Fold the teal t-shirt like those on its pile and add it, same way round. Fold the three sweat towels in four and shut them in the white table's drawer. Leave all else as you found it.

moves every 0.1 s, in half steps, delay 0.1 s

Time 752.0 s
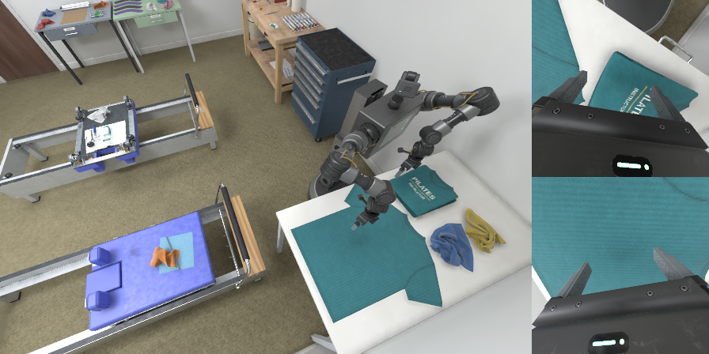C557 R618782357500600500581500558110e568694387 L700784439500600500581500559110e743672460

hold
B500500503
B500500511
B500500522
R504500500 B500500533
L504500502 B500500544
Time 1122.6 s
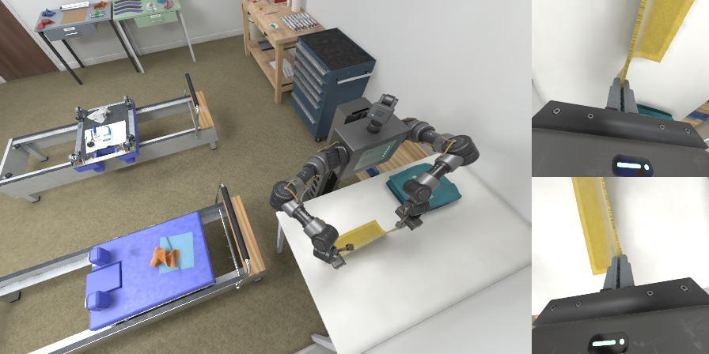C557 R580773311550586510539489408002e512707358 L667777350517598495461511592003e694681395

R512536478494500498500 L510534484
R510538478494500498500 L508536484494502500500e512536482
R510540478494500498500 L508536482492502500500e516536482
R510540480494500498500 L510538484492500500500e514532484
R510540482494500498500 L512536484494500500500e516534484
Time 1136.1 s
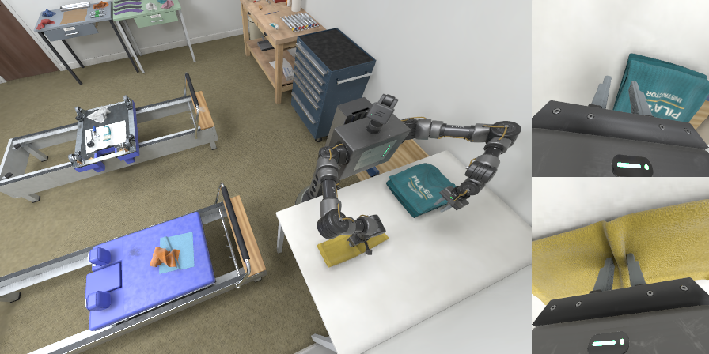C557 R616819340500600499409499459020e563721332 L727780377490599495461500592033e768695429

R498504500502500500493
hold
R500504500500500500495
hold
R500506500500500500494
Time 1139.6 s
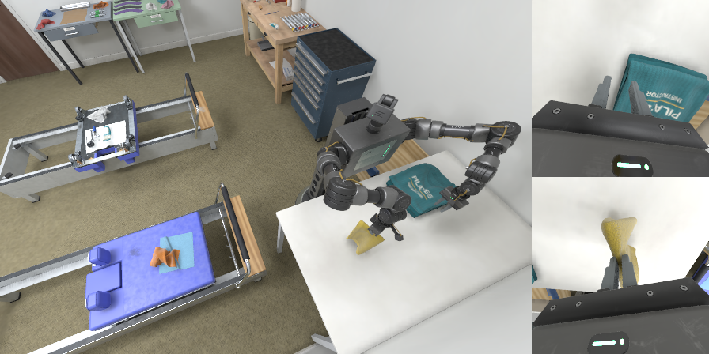C557 R623764340500600500425500433008e563680347 L727779377490599495461500592033e768695429

R530474498500470500500
R532476498500470500500
R534476498500470500500
R534478498500470500500
R532480498500470500500
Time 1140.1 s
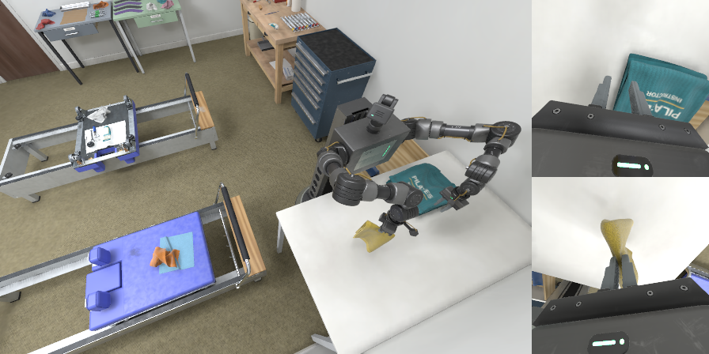C557 R631758339500600500446500416008e570675349 L727779377490599495461500592033e768695429

R530482498500472500500
R532482498500472500500e530482514
R534482498500470498500
R534482498500470500500
R534484498500470500500
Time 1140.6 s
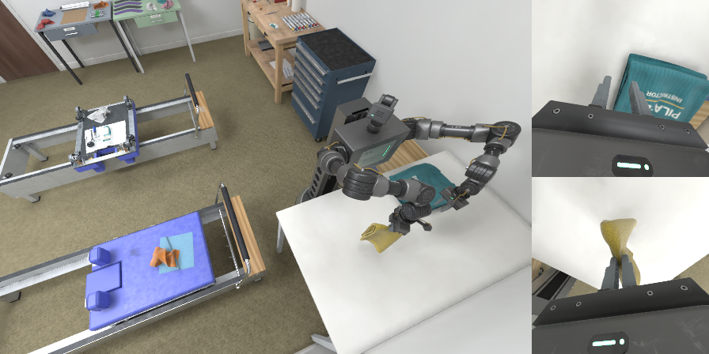C557 R639753339500600501470501405007e579671352 L727779377490599495461500592033e768695429

R536484498500470500500
R538484498500470498500
R540484498500470498500
R540486498500470500500
R540488498498470500500
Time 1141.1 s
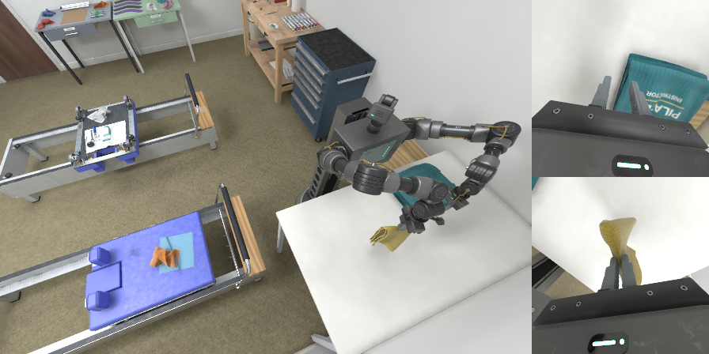C557 R649749338500600501496501400007e588669355 L727780377490599495461500592033e768695429

R540490498500470500500
R542490496500470500500
R544490496500468500500
R542492496500470500500
R536494498500476498500
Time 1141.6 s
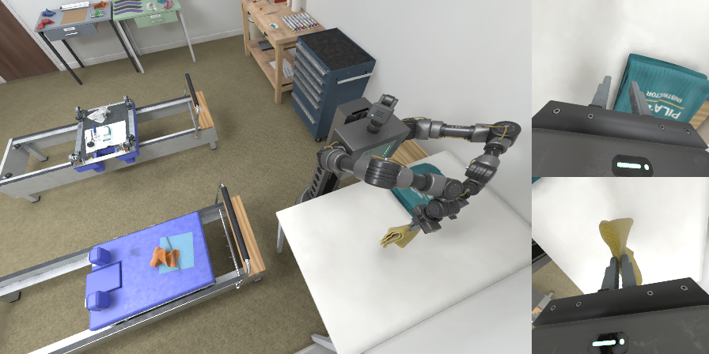C557 R660746337500600501523501403007e600667360 L727779377490599495461500592033e768695429

R526496498500482498500
R512498498
R504498500500496500500
hold
hold
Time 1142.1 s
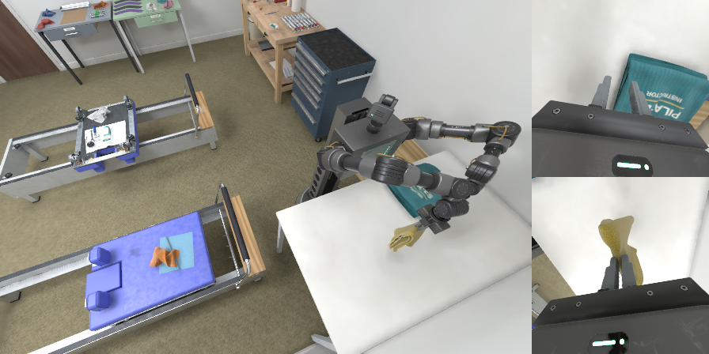C557 R666745337500600501536501407007e606668362 L727780377490599495461500592033e768695429

hold
hold
hold
hold
B500500502
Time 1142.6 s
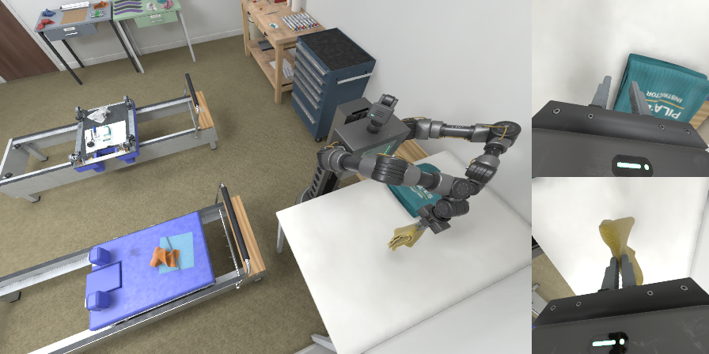C557 R666745337500600501536501407007e606668363 L727780377490599495461500592033e768695429

B500500507
B500500514
B500500522
R502500502 L502500502 B500500529
B500500536
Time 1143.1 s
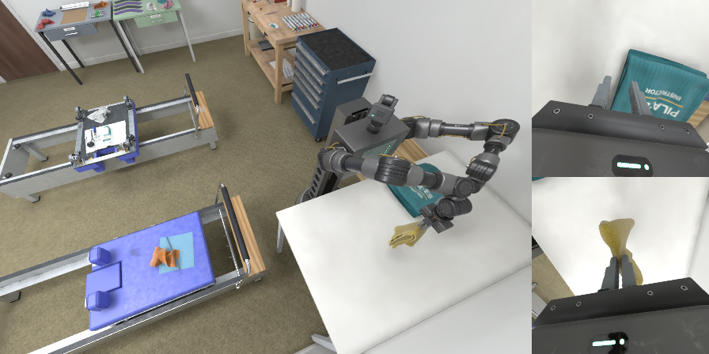C557 R670745338500600501539501408007e610668362 L730779380490599495458500591033e769695434

R502500502 B500500542
B500500548
R502498502500498500500 L500500502 B500500554
B500500560
B500500565
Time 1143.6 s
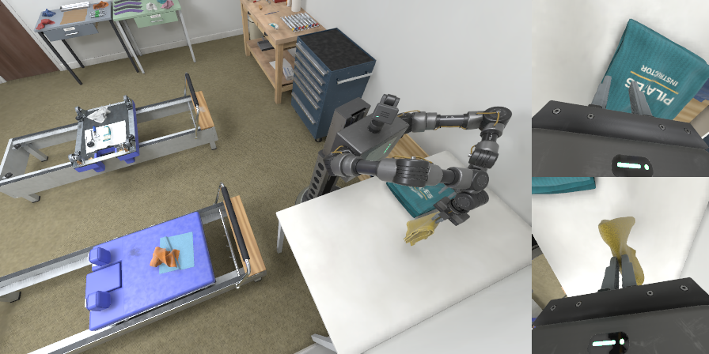C557 R691745347500600501553501415007e627668360 L742780398491599494444500583033e773695457

B500500570
L500498502 B500500573
L500498502 B500500578
B500500582
R500500502498498500500 B500500584
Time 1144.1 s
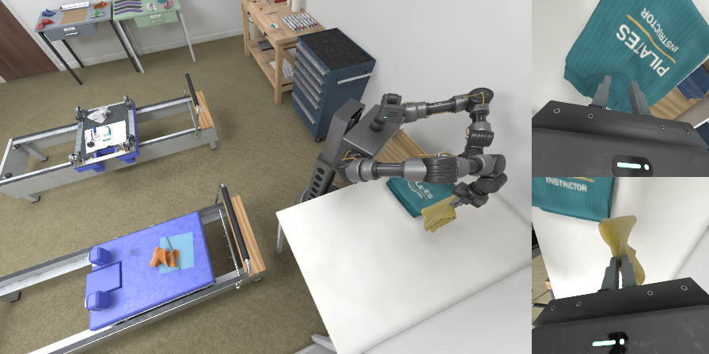C557 R719745367500600501573501432007e655668364 L756779430493599492425500566033e771695495

B500500586
B500500586
R498498500 B500500588
B500500588
B500500588
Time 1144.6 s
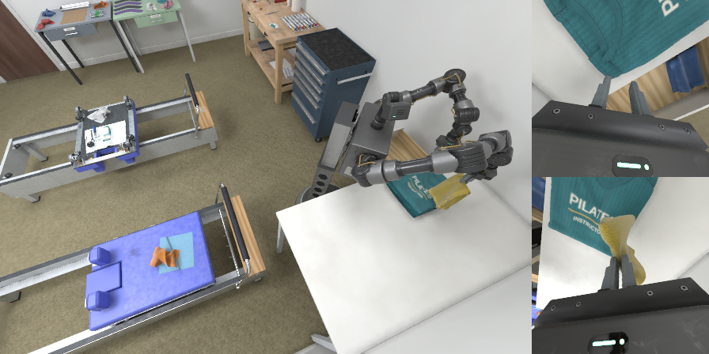C557 R746745400500600500591500458007e685668378 L762780471496599490408500539033e755695537

B500500587
B500500585
B500500583
B500500579
B500500576
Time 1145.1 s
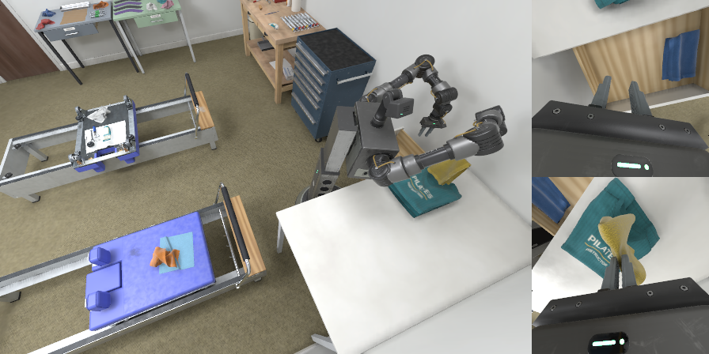C557 R761745440500600500599500488007e710667400 L754780513499599489400500509033e727695573

B500500573
B500500568
B500500562
B500500557
B500500552
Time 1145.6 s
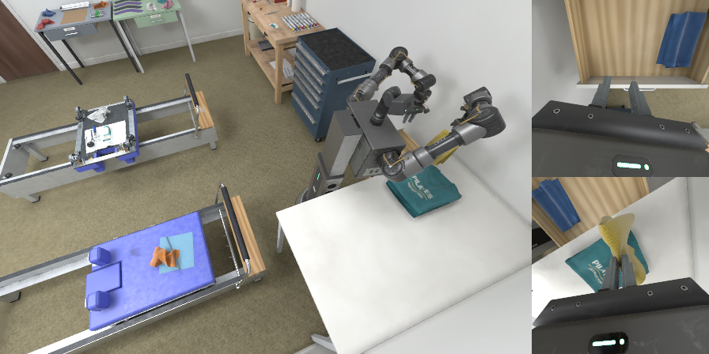C557 R763745475500600500599500514007e724667423 L738780544502599489401500483033e697695595

L500500498 B500500545
R500500496 B500500539
B500500533
L502498498 B500500526
B500500518
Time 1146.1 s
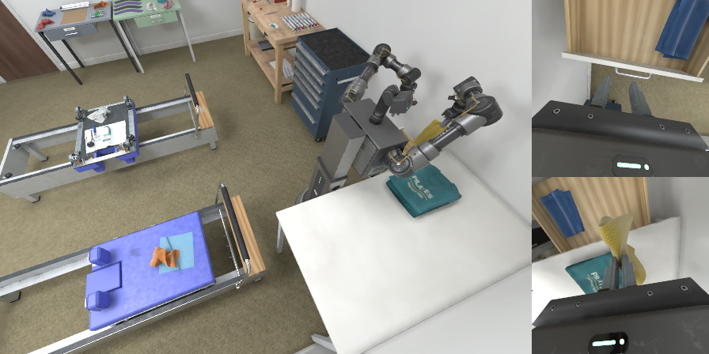C557 R760745497500600500596500530007e730667439 L724780560504599490405500467033e675695605

B500500511
R500498496 L500500496
hold
L500500498
R500500500
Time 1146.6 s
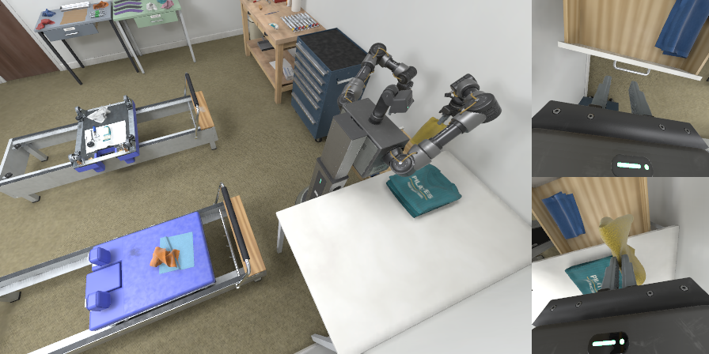C557 R759745501500600500594500533007e731667443 L721779563504599490407500464033e671695606

hold
hold
hold
hold
hold
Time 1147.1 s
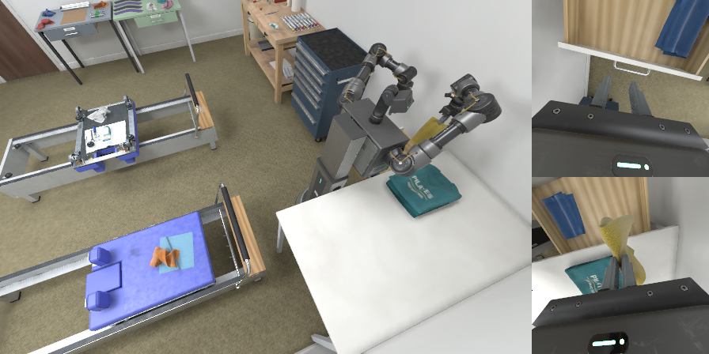C557 R759745501500600500594500533007e731667443 L721780563504599490407500464033e671695606

hold
hold
R500500500
R508504506500498498500
R516510512502498496500
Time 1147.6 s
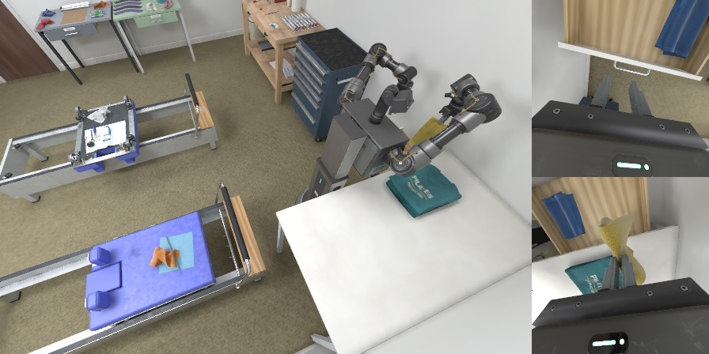C557 R759745501500600500594500533007e731667443 L721779563504599490407500464033e671695606

R528516520502498494500
R536522526504498490500
R538526530504498490500
R538526528504498490500
R538526526504498490500
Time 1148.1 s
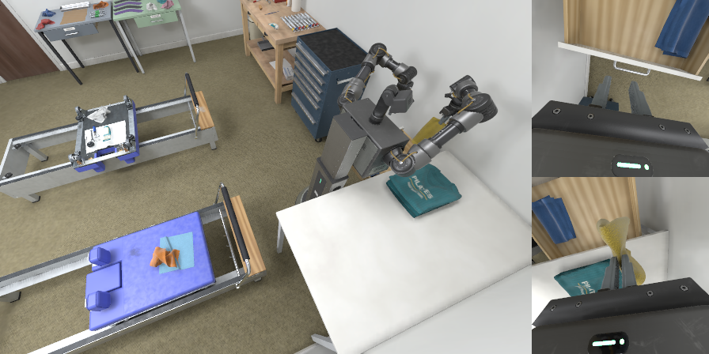C557 R766750507506600502594494534007e733671448 L721780563504599490407500464033e671695606

R538524526504498488500
R540526528504498488500
R540528526504498488500
R540528524504498490500
R540528524504498488500
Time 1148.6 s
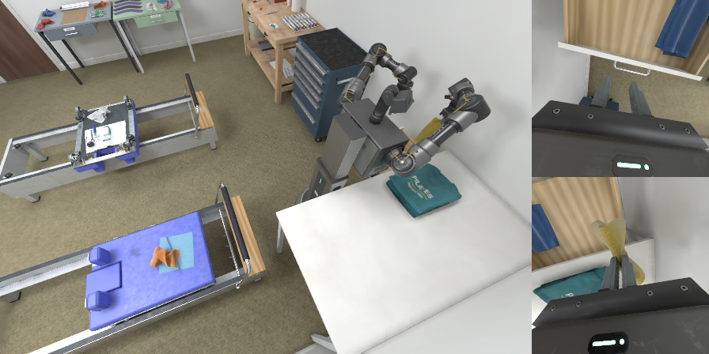C557 R776757514514599505592485535007e734678455 L721779563504599490407500464033e671695606

R540528524504498488500
R540526524506498488500
R542524522506500488500e516538516
R542524524506500488500e516544522
R542526522504500490500e512548522
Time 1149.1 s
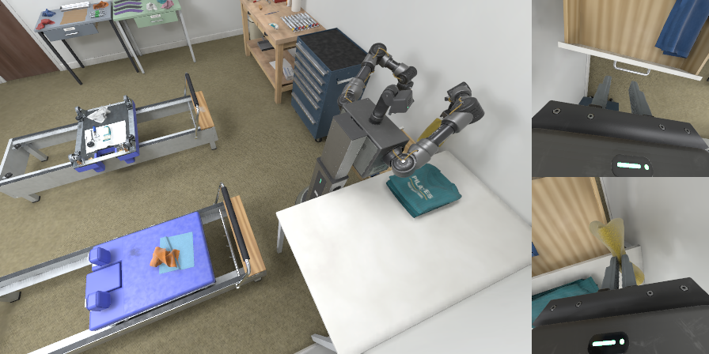C557 R787764520523597509590475535007e737687460 L721779563504599490407500464033e671695606

R542526522504500488500e508542524
R540528522504500488500e508544522
R538530520504500488500e508544518
R534536516506500486500e514540508
R528540514506500486500
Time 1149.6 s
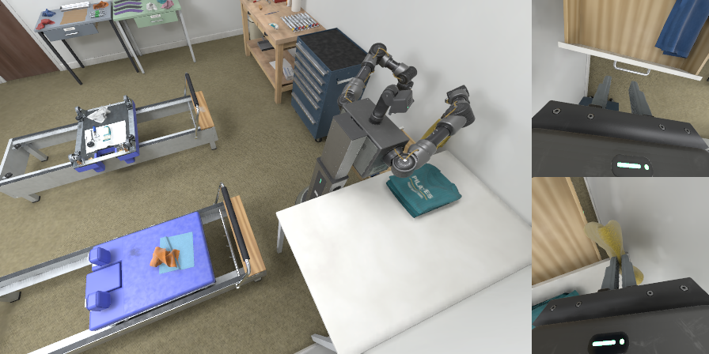C557 R796770525531594512588467534007e739699466 L721779563504599490407500464033e671695606

R518544508504500490500
R508548504502500492500
R502552502e516538494
R502550502502500496500
R504552500502500496500
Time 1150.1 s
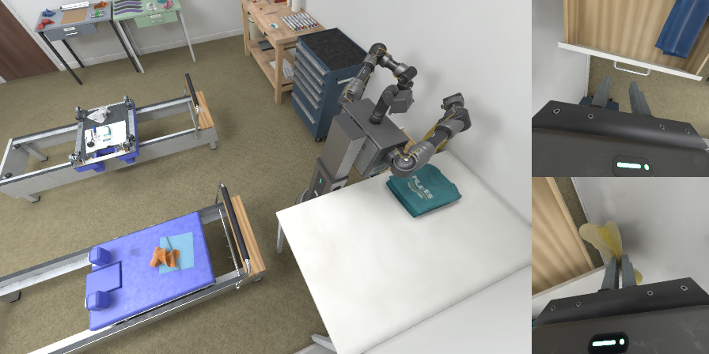C557 R801783528539591515585459533007e742708466 L721779563504599490407500464033e671695606

R502552500
R500552500502500496500
R496550498
R484544494
R472536490502500498500
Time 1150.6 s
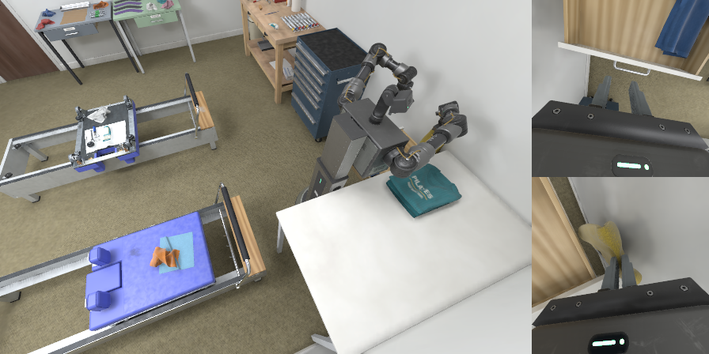C557 R802797528541590516584456532007e745716465 L721779563504599490407500464033e671695606

R462530486502500496500
R458526484
R456524484
R458526484
R460528484
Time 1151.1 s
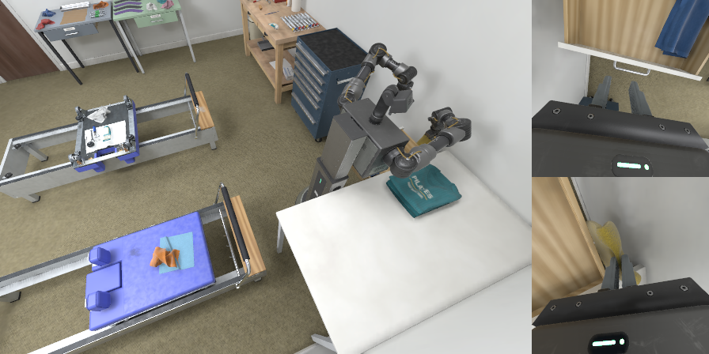C557 R792805525542589516583455532007e749717460 L721779563504599490407500464033e671695606

R462530484500500498500
R462532486
R462534486
R462534486
R462534486500500498500
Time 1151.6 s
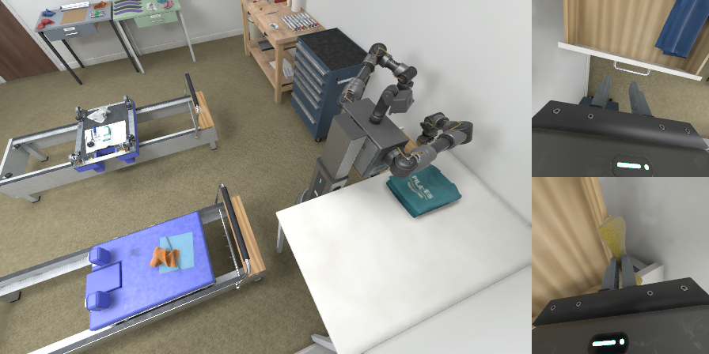C557 R782814521543589516583454532007e751720457 L721779563504599490407500464033e671695606

R462532486
R462532486502500498500
R462534484
R464534486500500498500
R462532486500500498500
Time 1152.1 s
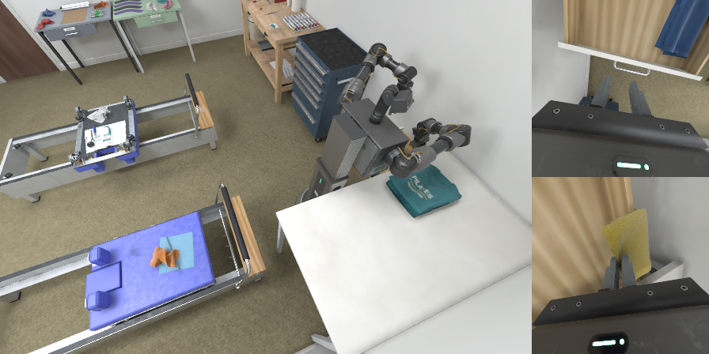C557 R772822517544588517582453531007e751725456 L721779563504599490407500464033e671695606

R460532486500500498500
R462532486502500498500
R462532486502500498500
R460530484500500498500
R460530484500500496500
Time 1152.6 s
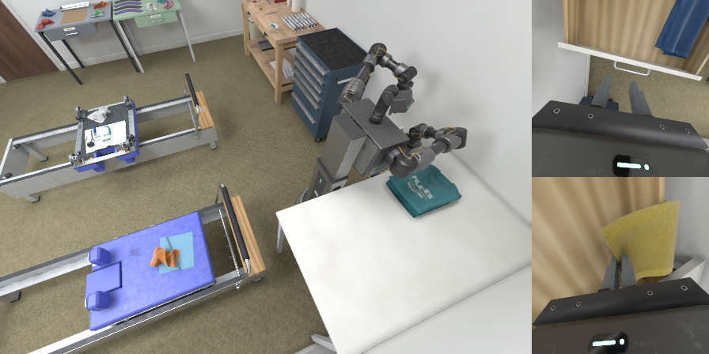C557 R763831513546587518582451531007e751731458 L721779563504599490407500464033e671695606

R458528486
R458526486
R458526484500500498500
R460526484e498542500
R466520488
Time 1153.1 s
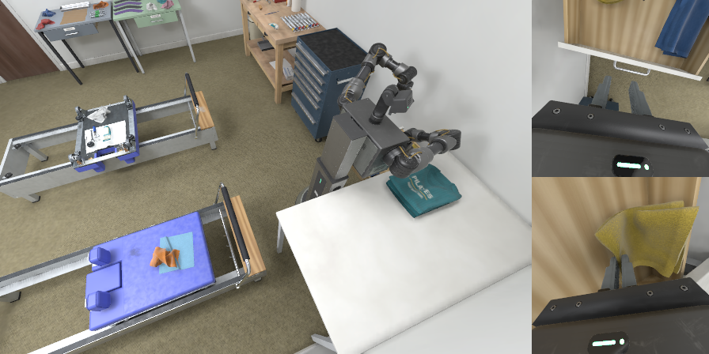C557 R752838509547586518581449531007e749737461 L721779563504599490407500464033e671695606

R474514490
R486506494
R496502498500500498500
R500500500
hold
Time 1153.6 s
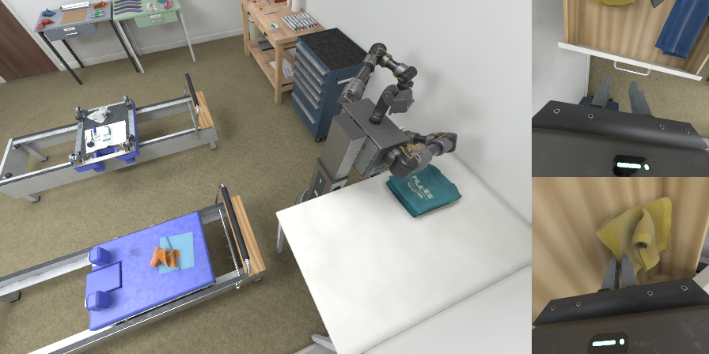C557 R747842507548586518580449531007e748743461 L721779563504599490407500464033e671695606

hold
R506492502
R512482504500500502500
R520474506500500504500
R524468508498500506500
R526464510498500506500
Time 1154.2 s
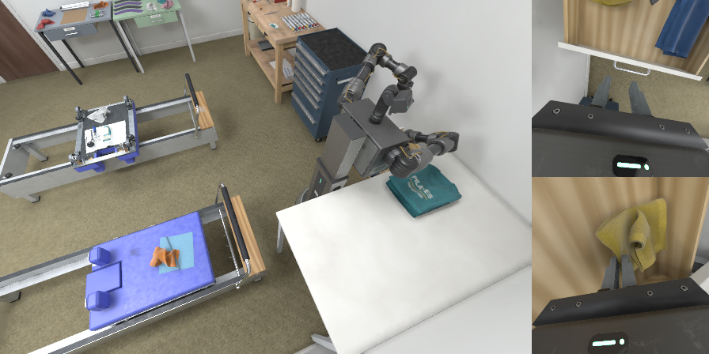C557 R749839508547587518581450531007e749740460 L721779563504599490407500464033e671695606

R528462510498500506500
R526464510498500506500
R528464510498500506500
R528466510498500508500
R528466512498500508500
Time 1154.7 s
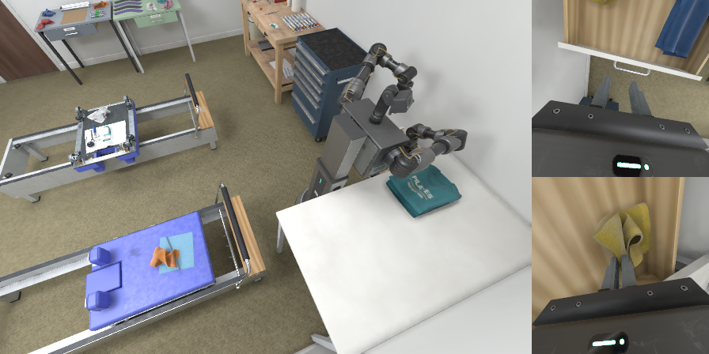C557 R756829510541590516584456532007e752732456 L721779563504599490407500464033e671695606

R528466510498500508500
R528464510498500508500
R528464508496500508500
R526464510496500510500
R524462510496500512500
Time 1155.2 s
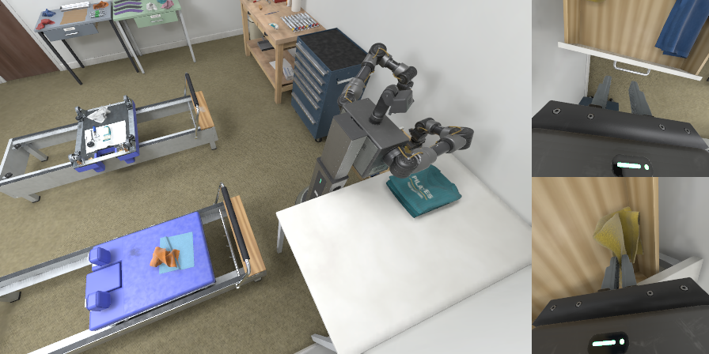C557 R763821513535593514587463533007e753725453 L721779563504599490407500464033e671695606

R522462508496500512500
R516468506496498510500
R510478504498498508500
R506488502498500504500
hold
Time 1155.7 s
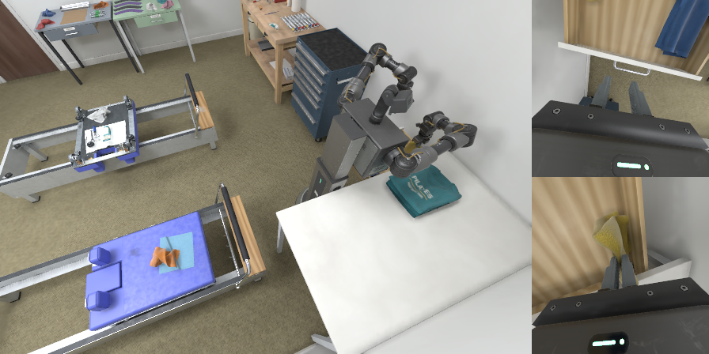C557 R768812515526596511589472534007e753720453 L721779563504599490407500464033e671695606

hold
hold
hold
hold
hold
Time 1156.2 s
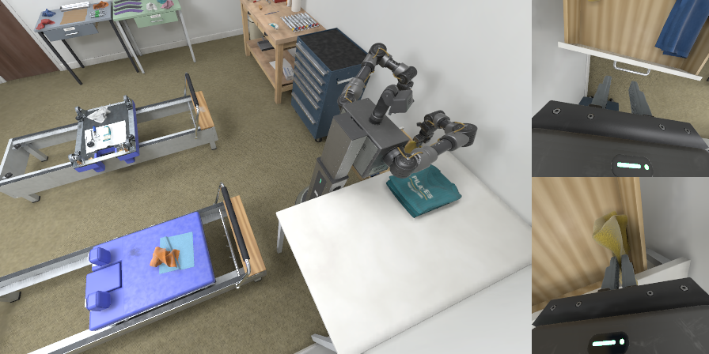C557 R768812515526596510590472534007e752720453 L721779563504599490407500464033e671695606

hold
R498500498
R494506496
R488512496502500498500
R482520494502500496500
R476526492502500494500
R474528490502500494500
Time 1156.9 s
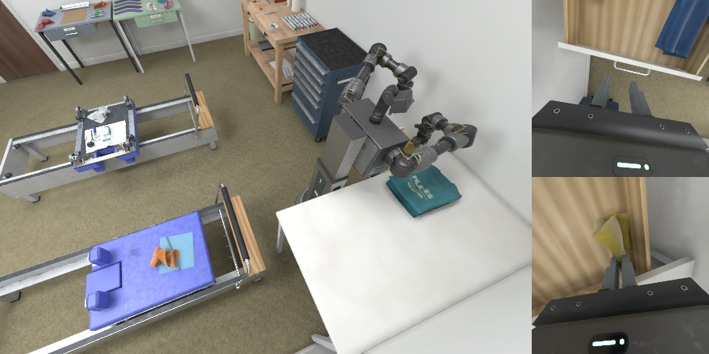C557 R766815514528595511589470534007e753721453 L721779563504599490407500464033e671695606

R472530490502500494500
R474528490502500494500
R472530490502500494500
R472530490502500492500
R474528490502500492500
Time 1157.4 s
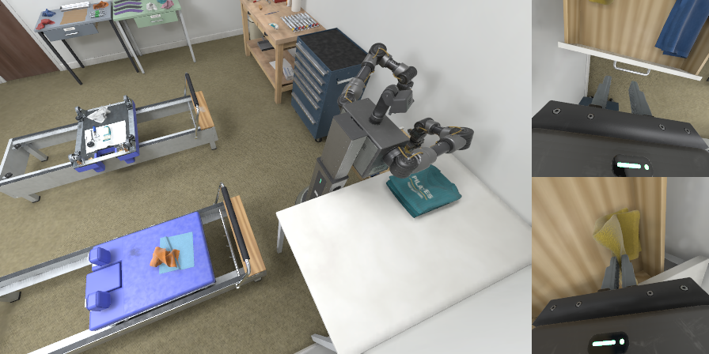C557 R759823512534593513587464533007e753726453 L721779563504599490407500464033e671695606

R474528490502500494500
R474528490502500494500
R474528490502500492500
R472528490504500492500
R472528490504500492500
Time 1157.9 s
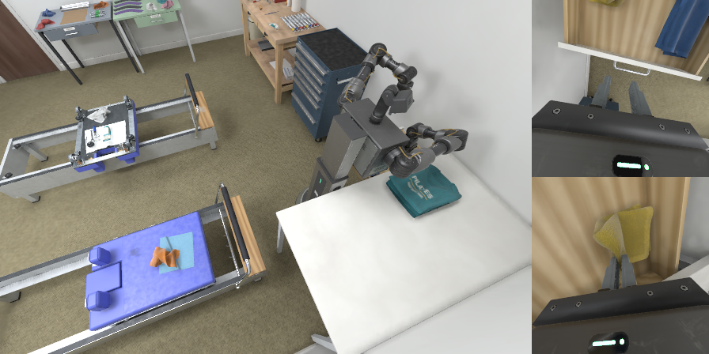C557 R752830509539591515585458532007e752732456 L721779563504599490407500464033e671695606

R472528490502500492500
R472528490502500494500
R472526490502500494500
R472528488502500494500
R472528490502500494500
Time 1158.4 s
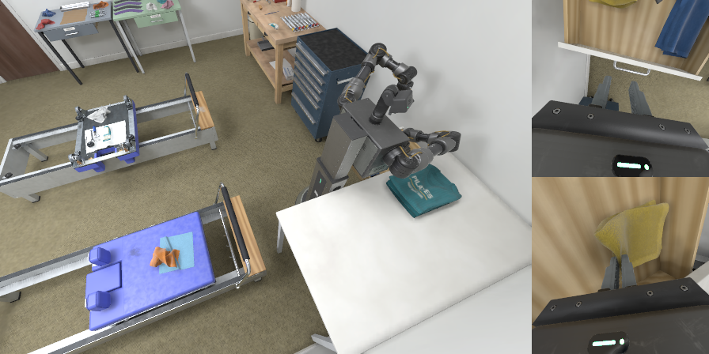C557 R745837506544588517582453531007e749739460 L721779563504599490407500464033e671695606

R472528488502500494500
R472524490e484520522
R468522488502500496500
R466520488502500496500
R466518486500500496500
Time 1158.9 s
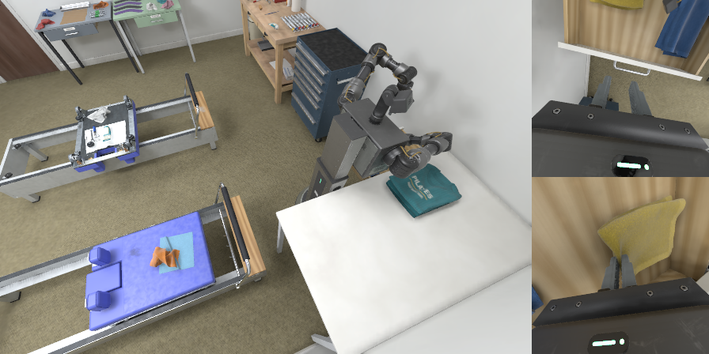C557 R737844503547586519580449530007e745746465 L721780563504599490407500464033e671695606

R466514486500500496500
R470508490
R478506492
R490502496500500498500
R496500498
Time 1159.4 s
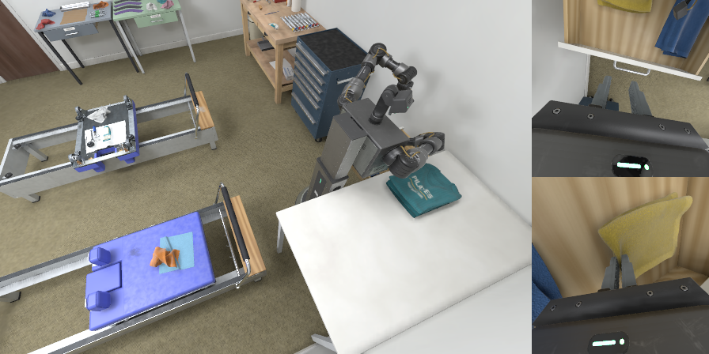C557 R730847500549585519580448530007e741751470 L721779563504599490407500464033e671695606

hold
R500500500
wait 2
R498504500
R496512498500500500507
R496512498
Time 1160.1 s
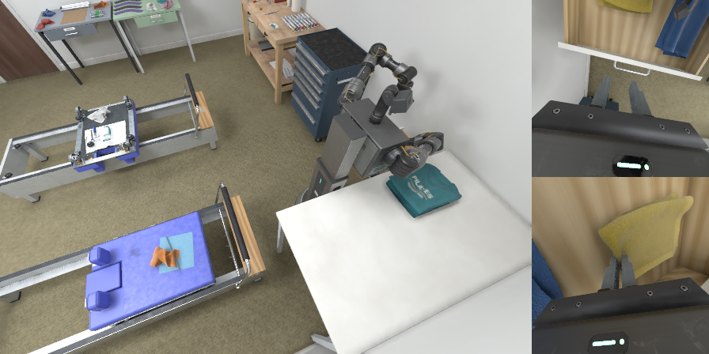C557 R729848500549585519579447530007e740751470 L721779563504599490407500464033e671695606

R498504498502500498517
R498496498
R496494498500500500504
R494490498
R490488496e490482518
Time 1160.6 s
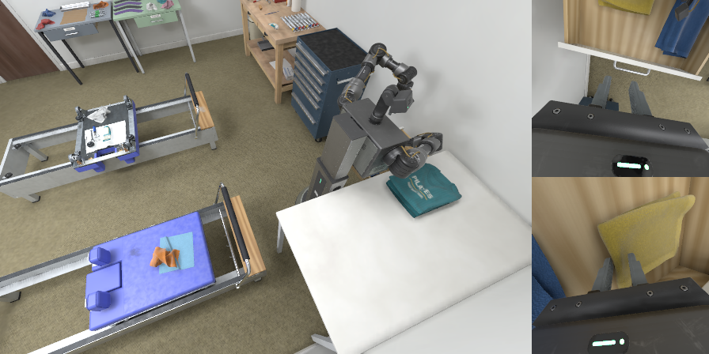C557 R728848500549585519579447530028e739752471 L721779563504599490407500464033e671695606

R486480494e480466532
R480472494e480464534
R476460494e476452538
R478448492500500500503e470436542
R486456492
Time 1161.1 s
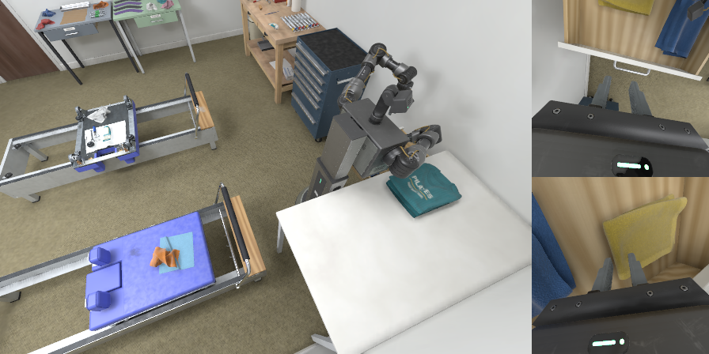C557 R724841499549585519579447530028e735744477 L721779563504599490407500464033e671695606

hold
hold
R500500500
hold
hold
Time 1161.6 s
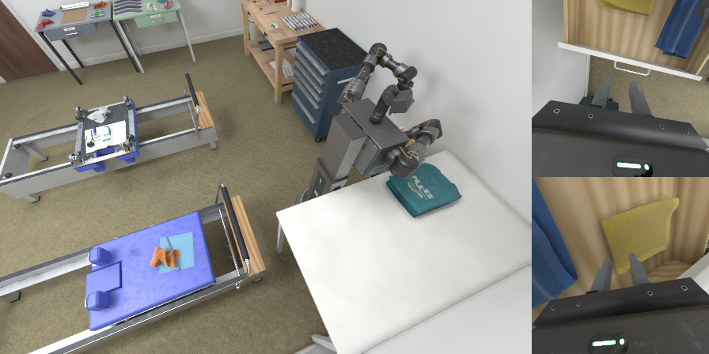C557 R722836498549585519579447530031e733738481 L721780563504599490407500464033e671695606

hold
hold
R502492500500506504500
R502482500502512508500
R504470498506518512500e516454484
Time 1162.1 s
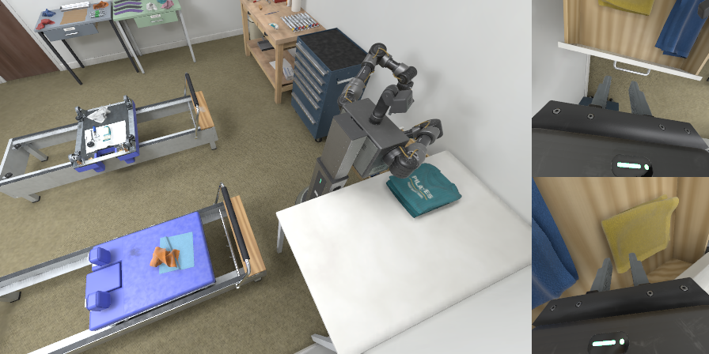C557 R722835498548586518581448528031e733737481 L721779563504599490407500464033e671695606

R508462498508524516503e520434480
R512454498508526518500
R514450498506526520500
R516450498506528520500
R520446498506528518500
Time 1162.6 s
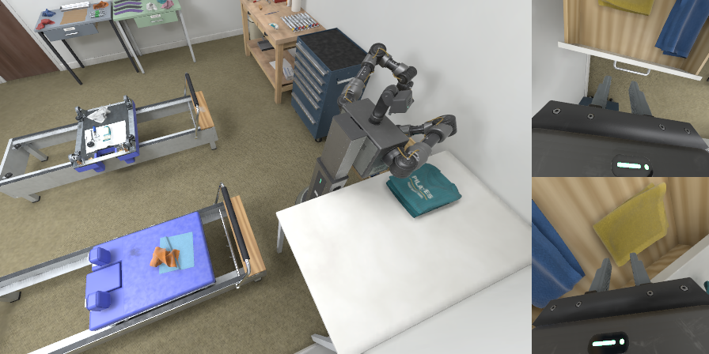C557 R725824497539591514592460506034e740723473 L721779563504599490407500464033e671695606

R522444498506528516500
R526442498504528516500
R532440498502530516500
R536438496502530516503
R540436496502530516500
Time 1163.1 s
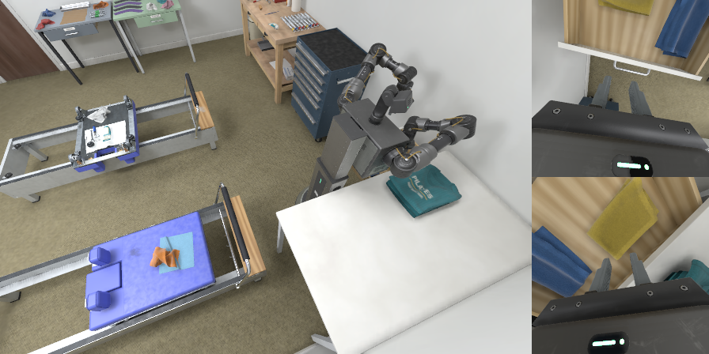C557 R732809497528596509595474480034e748710458 L721779563504599490407500464033e671695606

R546434496502530516500e514450436
R550432498504528516500
R550432496504528514500
R540444496502522512500
R530458498500516508500
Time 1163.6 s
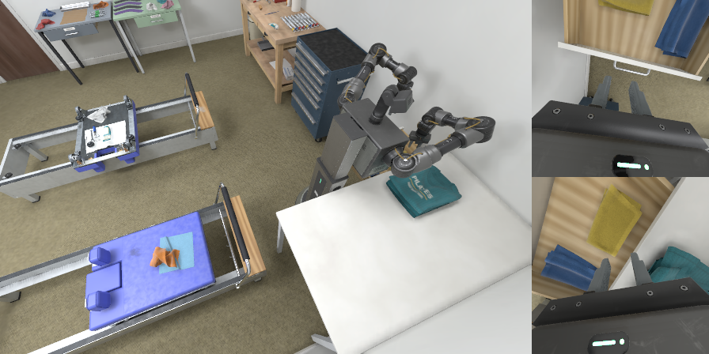C557 R744792496516599506589488456037e752699442 L721779563504599490407500464033e671695606

R516478500500508504500
hold
hold
R500502500500500500500
hold
B498500497
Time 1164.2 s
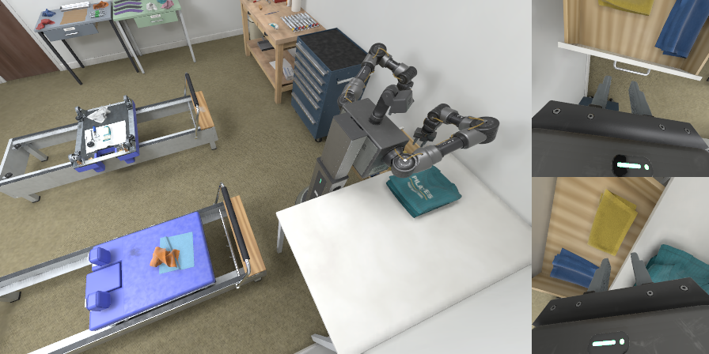C557 R747788496513599505587491451037e752696438 L721779563504599490407500464033e671695606

B493500491
B488500483
B483500475
R498496494 L498498496 B478501467
B473501461
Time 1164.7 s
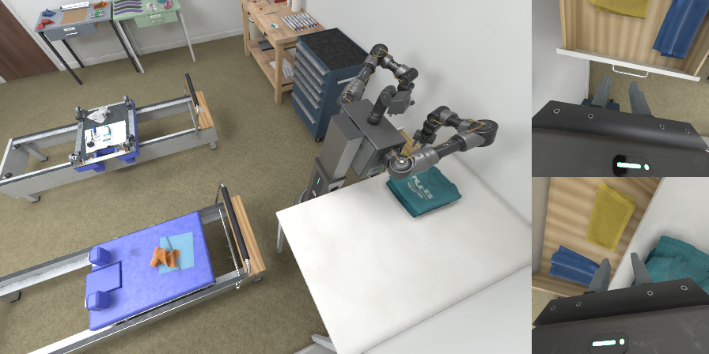C557 R744788490513599504585491448037e746696432 L721780558504599490405500468033e672695603

L500498496 B469501456
B465502450
B461502443
R498500498 B457502439
B453503435
